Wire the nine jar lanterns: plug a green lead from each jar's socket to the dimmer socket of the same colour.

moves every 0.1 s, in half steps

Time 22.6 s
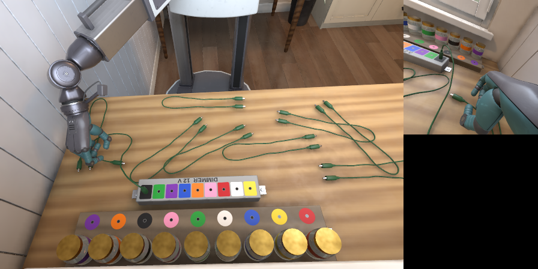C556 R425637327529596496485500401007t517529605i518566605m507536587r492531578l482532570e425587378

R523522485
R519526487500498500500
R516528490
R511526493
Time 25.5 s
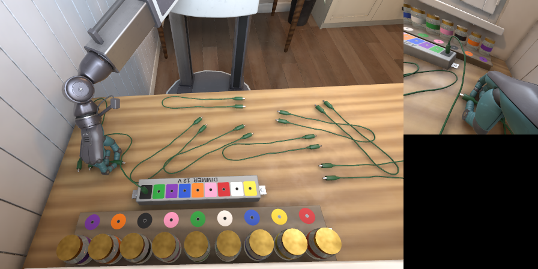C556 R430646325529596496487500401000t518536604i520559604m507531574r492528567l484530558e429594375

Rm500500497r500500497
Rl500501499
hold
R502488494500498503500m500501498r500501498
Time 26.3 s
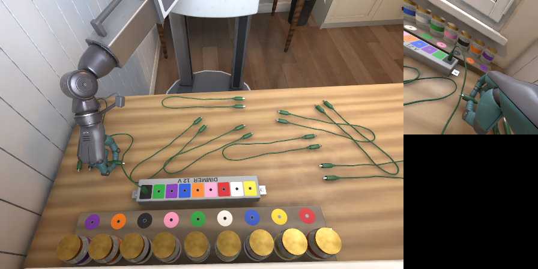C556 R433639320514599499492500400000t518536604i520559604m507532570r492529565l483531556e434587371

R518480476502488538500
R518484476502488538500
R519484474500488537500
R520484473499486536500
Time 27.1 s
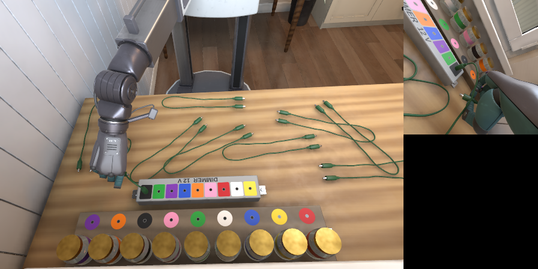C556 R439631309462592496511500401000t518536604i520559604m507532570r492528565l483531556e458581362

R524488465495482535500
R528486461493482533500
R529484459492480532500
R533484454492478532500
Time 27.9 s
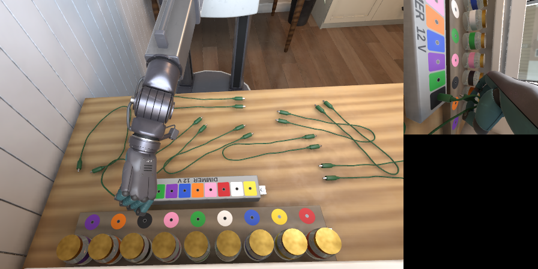C556 R452624287433567468543500410000t518536604i519558604m507532570r492528565l483531556e475584352

R536496447496478507500t502511494i503488492
R524502462499486502500t501512493i503486491
R511502481498494499500t501511494i503487492
Rt501507496i502491495m500500499
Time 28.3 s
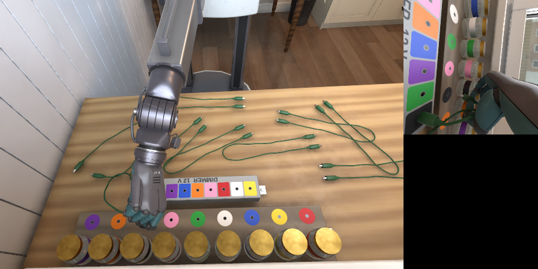C556 R457624280435566462551500414000t518536604i519558604m507532570r492528565l483531556e477585346

hold
hold
hold
hold
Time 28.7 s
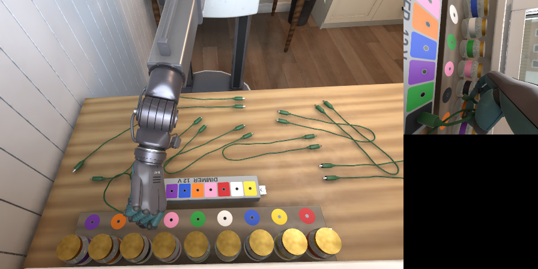C556 R457624280435566462551500414000t518536604i520558604m507532569r492528565l483531556e477585347

hold
hold
hold
hold
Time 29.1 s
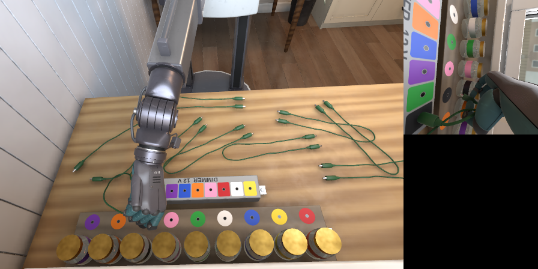C556 R457624280435566462551500414000t518536604i520558604m507532569r492528565l483531556e477585347

R496514499493500512500t500509495i501490493m500500501
R493524499486500523500i502489493
R494528501485500527500t501510494i503488493
R496524499485500524500t501509495i502489494
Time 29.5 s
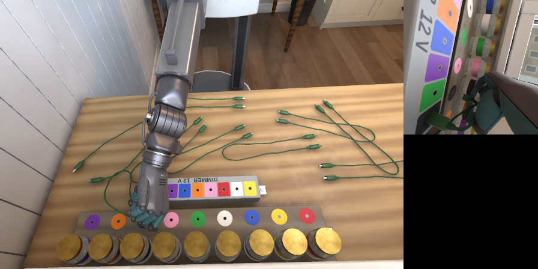C556 R456628280426552457550500414000t517536604i519558604m507532570r492528565l483531556e480593349

R496522499489498517500t502511494i502487492
R498520499494498510500t501510494i502488492
R497514500i502489493
R497510500t502512493i502487491
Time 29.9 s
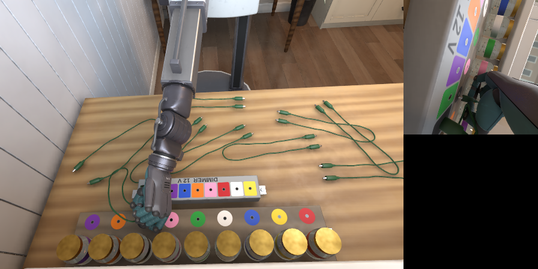C556 R455631280423545455551500414000t516536604i525556603m507532570r492528565l483531556e482599350

R499508502t502514491i498487491
R502508504t504516490i497487491
R505508507t505518488i502484488
R505508507t506520486i504482487
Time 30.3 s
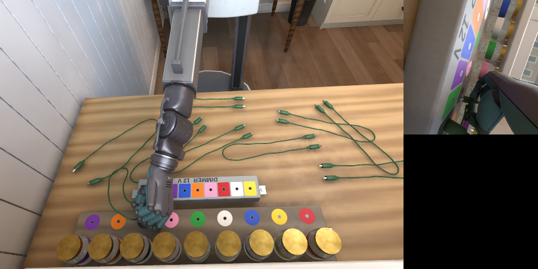C556 R456632281423545455551500414000t513537605i519556603m507532570r492528565l483531556e482600350

R500510503t506521485i504481486
hold
hold
hold
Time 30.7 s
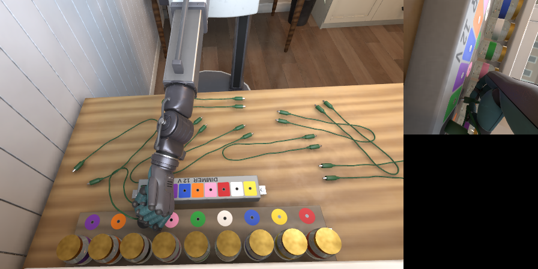C556 R457632281423545455551500414000t512537605i519556603m507532570r492528565l483531556e483601350

R497508497
R497510497
R496510499
R493508499
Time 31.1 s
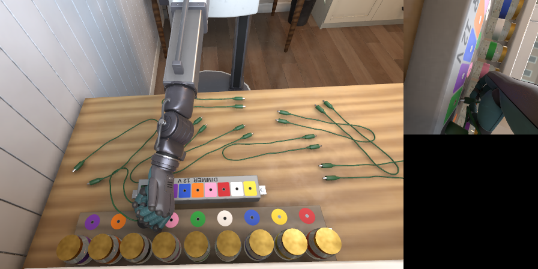C556 R457633281423545454551500414000t511538604i519556603m507532570r492528565l483531556e483601350

R493508502
R495508503
R497508503
R499508502
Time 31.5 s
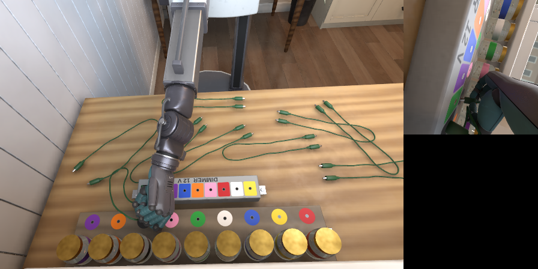C556 R457633281423545454551500414000t511538604i519556603m507532570r492528565l483531556e483601350

R497508500
R494508501
hold
R494508501
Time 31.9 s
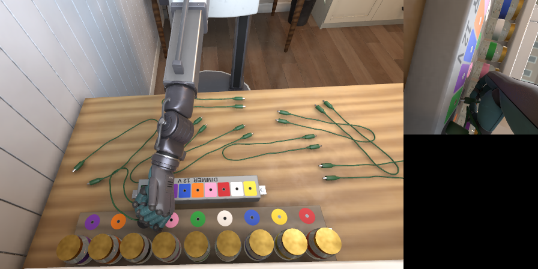C556 R457633281423545454551500414000t511538604i519556603m507532570r492528565l483531556e483601350

hold
hold
hold
R494504501
R494500501
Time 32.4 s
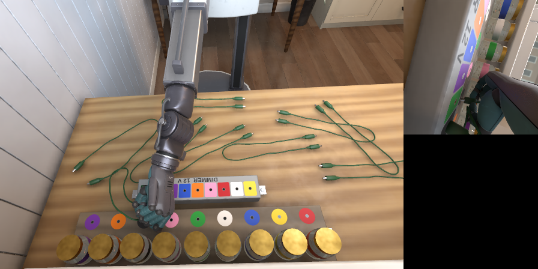C556 R457632281423545455551500414000t511538604i519556603m507532570r492528565l483531556e483601350

hold
R496500499
hold
hold
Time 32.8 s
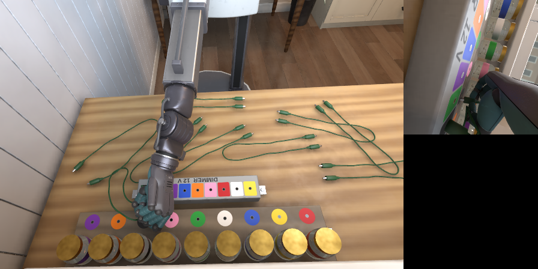C556 R456632281423545455551500414000t512537605i519556603m507532570r492528565l483531556e482600350

hold
hold
hold
R497496500
R497492497
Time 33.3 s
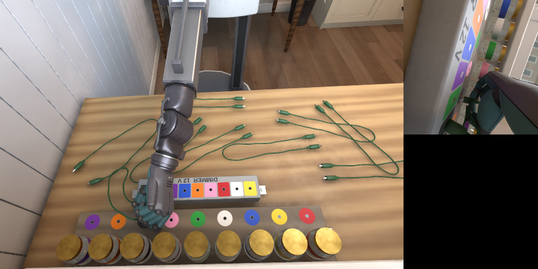C556 R456632281423545455551500414000t512537605i519556603m507532570r492528565l483531556e482600351

R497490495t508519486i504483487m500500499
R497492495t507515490i503486491r500500498l500500499
R497496495t506510493i502490494r500500497
R497502495r500500498
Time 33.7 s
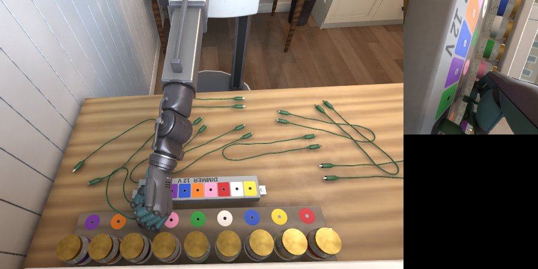C556 R456630280423545454551500414000t516536605i519557604m507532569r492528563l483531555e482599350

R497502495l501500501
hold
R498502499
R500506500
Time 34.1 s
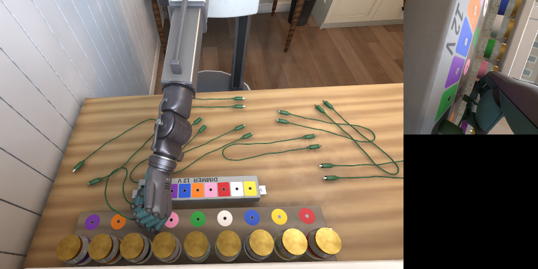C556 R456631279423545454551500414000t517536605i519556604m507532569r492528563l483531555e482599349

R500508503
R502508507
R502508510t502512492i502489493m500500501r500501499l500500502
R502508510t503514491i503487492
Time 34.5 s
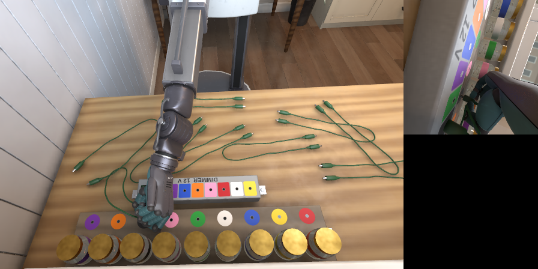C556 R456632281423545454551500414000t516536605i520557604m507532570r492529564l483531556e482600350

R501508506t503516489i503485490
R497508500t504518488i503484488l501500501
Rt504520486i504482487
Rt505521484i505481485
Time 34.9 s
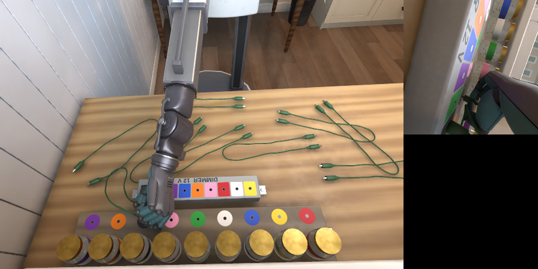C556 R457633281423545454551500414000t516537605i519556603m507532570r492529564l483531556e482601351

hold
hold
R499508502t506527477i506477478
R502512504t506528476i507476477
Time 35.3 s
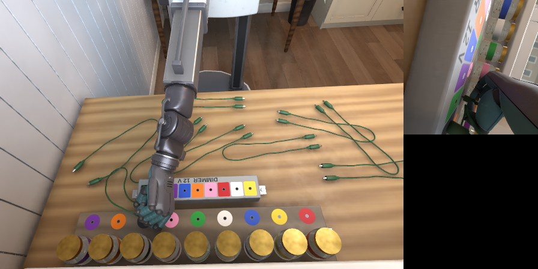C556 R457633281423545454551500414000t516537605i519556603m507532570r492529564l483531556e483601351

R499514502i507475476
R494514498t507528475
R494514498
R494516501
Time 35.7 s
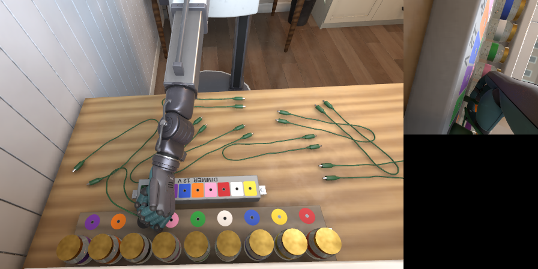C556 R457634281423545454551500414000t515538605i519557604m507532570r492529564l483531556e483602351

hold
hold
R496506499t507528477i507475476
R497502497t506522485i505480484m500500503r499500503l500500502
Rt504508494i502494495m500501507r500499506l500500508
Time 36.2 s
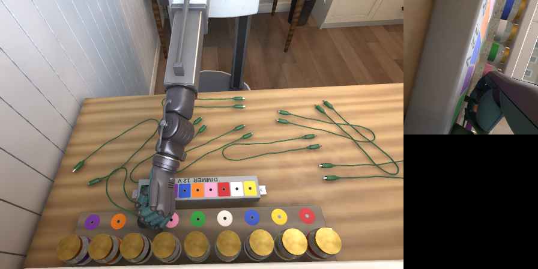C556 R457634281423545454551500414000t515537605i519557604m507532571r492529564l483531556e483602350

R496500499t502496499i499505501m500502512r499501508l500501512
R496496499t502494499i499507501m499504513r500501506l500500507
R496492499t502494500i498507502m499503510r499501504
R494484498t501495500i498506501r500501503l500501502
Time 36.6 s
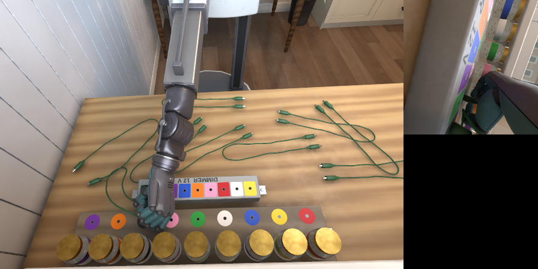C556 R457633281423545455551500414002t517532604i518563604m506535584r492530573l482531565e483601351

R495480496t501497500i499501500r500501503
R497482497i500499500r500501503l500501502
R498488499r500501503l500501504
Rt499501500
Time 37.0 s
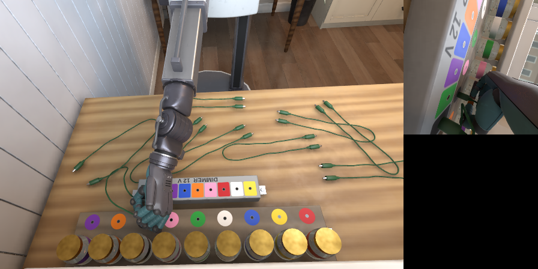C556 R456630280423545454551500414005t518530604i518564605m506536586r492531577l482532568e482598350

Rt499502500l500500503
hold
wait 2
Rt500503500i500497499
Rt500504500i501495499
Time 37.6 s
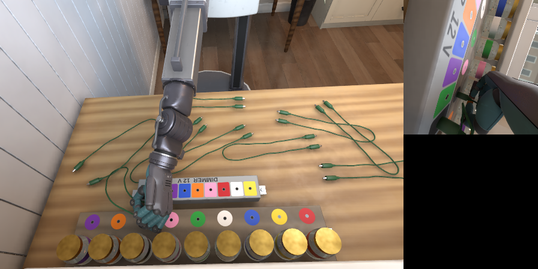C556 R456630280423545454551500414002t517533604i518563605m506536586r492531578l482532570e482598350

Rt500504500
Rt500503500i501496499
Rt500502500i500496499
Rt500502500i500496499
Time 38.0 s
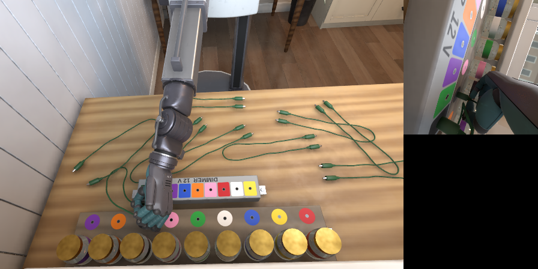C556 R456630280423545454551500414000t517537604i519557603m506536586r492531578l482532570e482598350

Rt500502500i500496499
Rt500503500i501496499
Rt500503500i500501500
Rt501507496i501493496m500500499r500499498l501500499
Rt502515490i503486490m500498496r500499496l501499497
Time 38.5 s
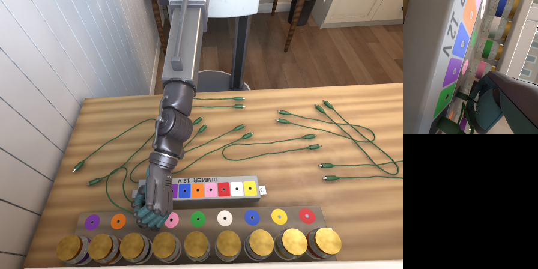C556 R456630280423545454551500414000t517539604i519555603m506536586r492531578l482532570e482598350

Rt503520484i505480484l501499496
Rt503520485m500498496r500499496l502499496
Rm501498496r500499496l502499496
Rm501499496r500499496l501500496
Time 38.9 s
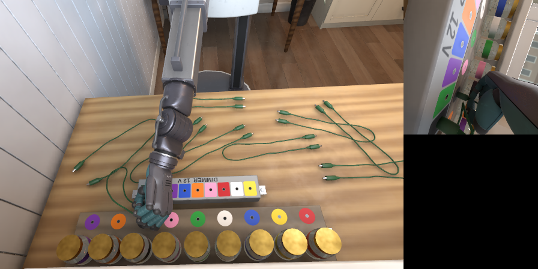C556 R456630280423545454551500414000t517540604i520553602m507533581r492530573l484531564e482598350

Rm500499496r500499496l501499496
Rt504520484m500499496r500499496l501499496
Rm500499496r500499496l501500496
R497504500m500499496r500499496
R497508500m500499496r500499496
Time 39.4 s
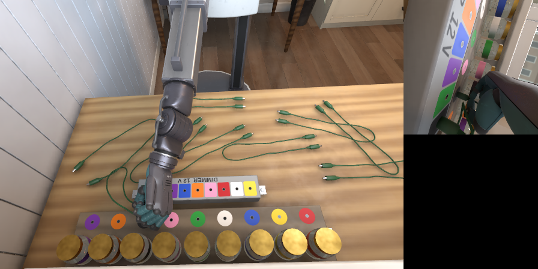C556 R456630280423545454551500414000t517541604i520553602m507532575r492528569l484530559e482598350

R497512500m500500496r500500496l500501499
R497516500
R497518500
R497520500m500501498r500500497
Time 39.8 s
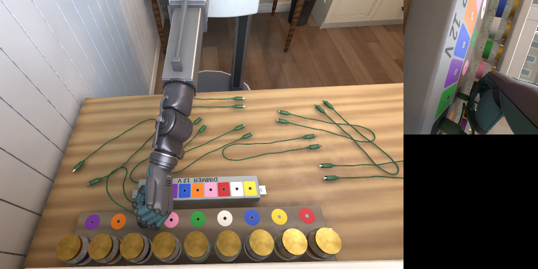C556 R456630281423545454551499414000t516541603i520554602m507532572r492528566l484531557e482599350

R496520499
hold
hold
R497520497
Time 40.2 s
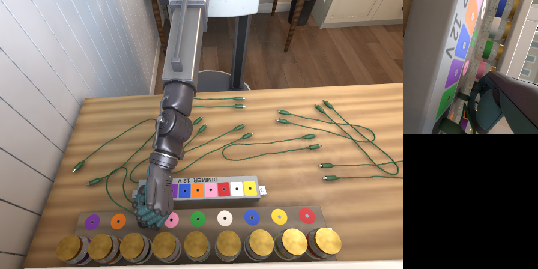C556 R456630280424545454551499414000t516541603i520554602m507533570r493528565l484531557e482599350

R498522496
R495524496
R494524498
R494526501
R495526503
R497526503
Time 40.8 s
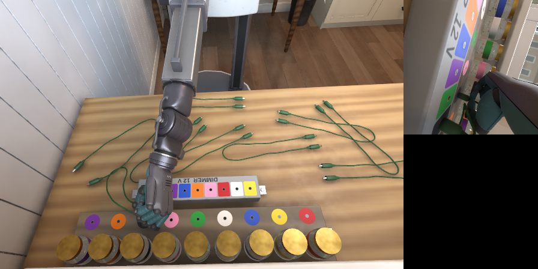C556 R456630280424545454551499414000t516541603i520554602m507533570r493528565l484531557e482600350

R499526502
hold
R497526500
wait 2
R496514499t505518487i504484488m500500501r499501499
R496502499t503508495i501494496m500501507r499501505l500501504
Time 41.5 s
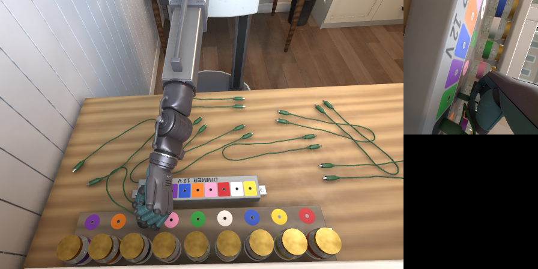C556 R456630280424546454551499414000t516541603i520554602m507533570r492528565l484531557e482599350

R496500499t502494500i499507502m499502512r499501506l499501508
Rt502489501i498513503m499503513r499502511l499500509
Rt501488502i498514504l500500507
Rm500501505r500502506l500501505
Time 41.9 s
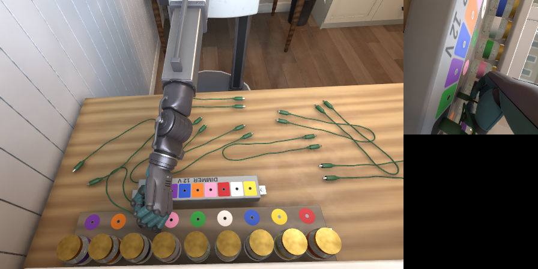C556 R456630280423545454551500414003t517531604i518564605m506535583r491530575l482531566e482599350

R500500500t500497500i499502500m500501503l500501502
R503498500t500500499l500501502
R510494506t500501499l500500503
R517492511i500499500
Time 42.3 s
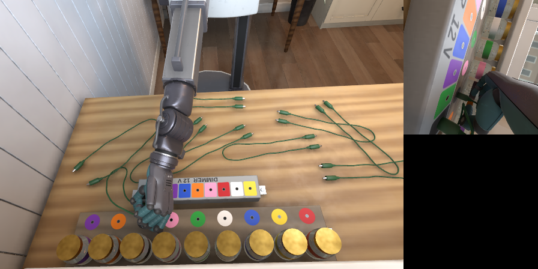C556 R457630281423545454551500414008t517529604i518567605m506536586r492532578l482532569e483598351

R521492512
R519492511
R512496507
hold
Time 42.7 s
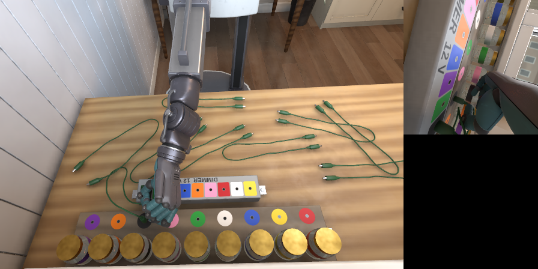C556 R461628283423545454551500414007t517529604i518566605m506536586r492532579l482532570e486597353

hold
hold
R512482507
R523466516501500498500
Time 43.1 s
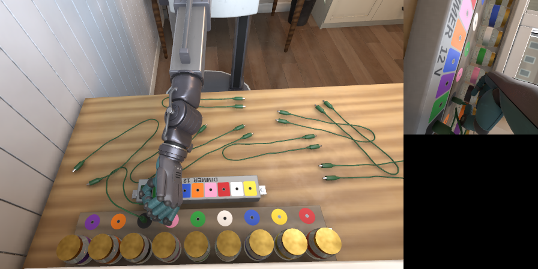C556 R463626284423545454551500414007t517529604i518566605m506536586r492532579l482532570e487596354

R524462528505500494500
R517470535512498486500
R514482543515498479500
R510494547518496476500
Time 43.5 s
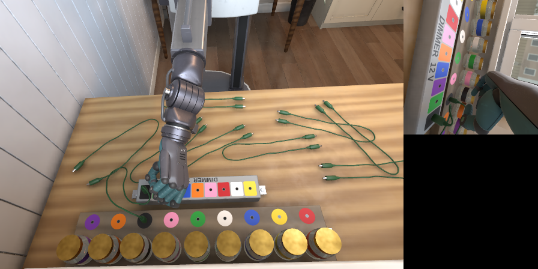C556 R467621292429557458552501415007t517529604i518566605m506536586r492532579l482532570e489586360

R509502555520496473500
R510506560523496470500
R510508566524496468500
R509508565524494468500
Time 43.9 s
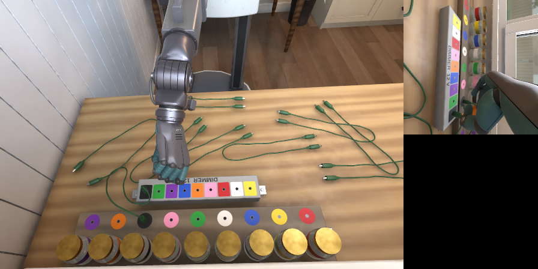C556 R470623306445576466556503417007t517529604i518566605m506536586r492532579l482532570e484579368

R509512565525494466500
R509512565525496466500
R509512565525496466500
R509512565525496466500
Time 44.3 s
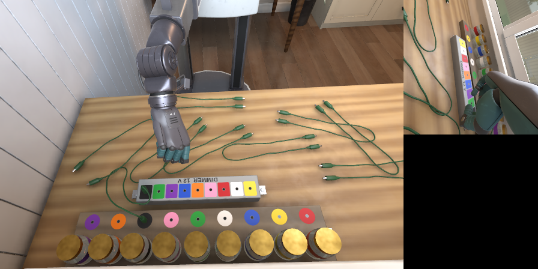C556 R473625320466591478560503420007t517529604i518566605m506536586r492532579l482532570e477575374

R507514566525496466500
R507514566527496468500
R507516566527496468500
R506516565527496468500
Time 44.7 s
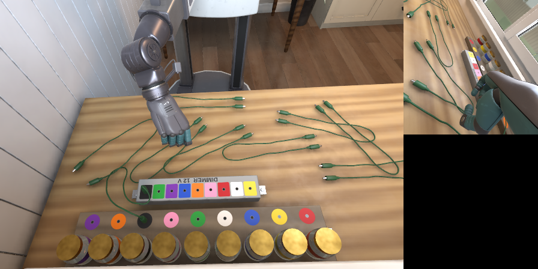C556 R477628334488599494563503423007t517529604i518566605m506536586r492532579l482532570e470575380

R507516563527496468500
R507518563527496468500
R507520563526496469500
R507522560524496471500
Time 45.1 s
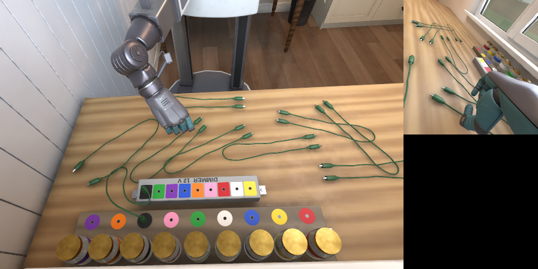C556 R480632348511599511567501425007t517529604i518566605m506536586r492532579l482532570e462579384

R505526554521496475500
R504528542515498482500
R502520525
hold
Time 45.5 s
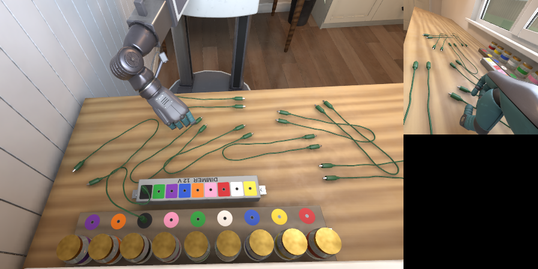C556 R481636356521596519568499426007t517529604i518566605m506536586r492532579l482532570e458585387

R499502502503500500500
hold
hold
hold
R507506504
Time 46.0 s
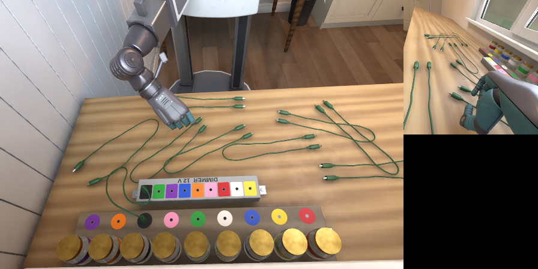C556 R481636357521596520568500426007t517529604i518566605m506536586r492532579l482532570e458585387

R516512508
R522520511
R522522511500502500500
R519526508
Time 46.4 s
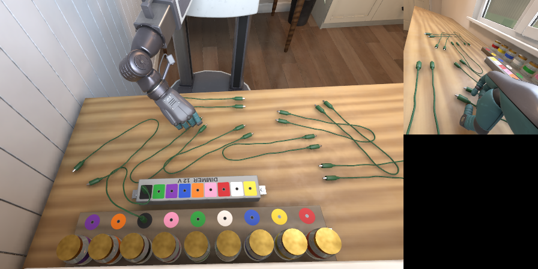C556 R486640359521596520567500426007t517529604i518566605m506536586r492532579l482532570e462588390

R515526507
R509524505
R503520503
R500516500
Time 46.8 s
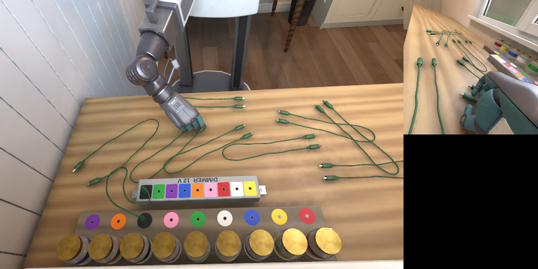C556 R488645360521596520567500426007t517529604i518566605m506536586r492532579l482532570e464592391

R501512498
hold
hold
hold
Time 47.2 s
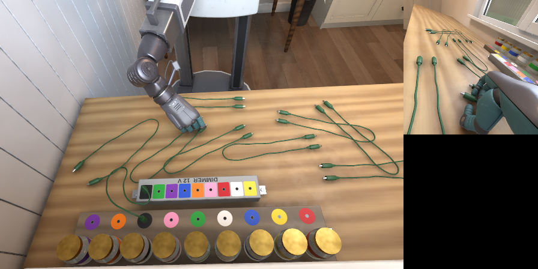C556 R488646360521596520567500426007t517529604i518566605m506536586r492532579l482532570e464593391

R498502499
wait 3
Ri500501501
hold
hold
R500504500501500498500t500503500i500497500
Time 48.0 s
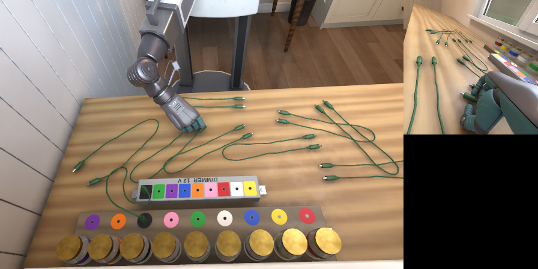C556 R488646360521596519567500426007t517529604i518566605m506536586r492532579l482532570e464593391

Rt500505500i500495499
hold
Ri501496499
Ri501496500
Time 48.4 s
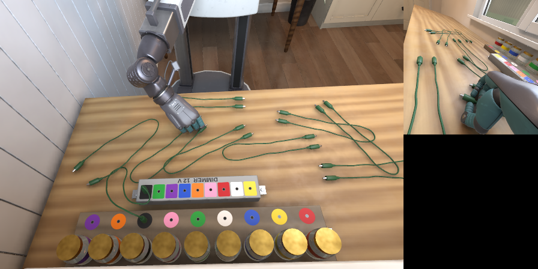C556 R488646360522596520567500426000t518534603i519561604m506536586r492532579l482532570e464593391

R498502499t500502501i501496500
Rt500503500i500496499
Rt500501499
Rt500507496i501492495m500499497r500499496l501500498
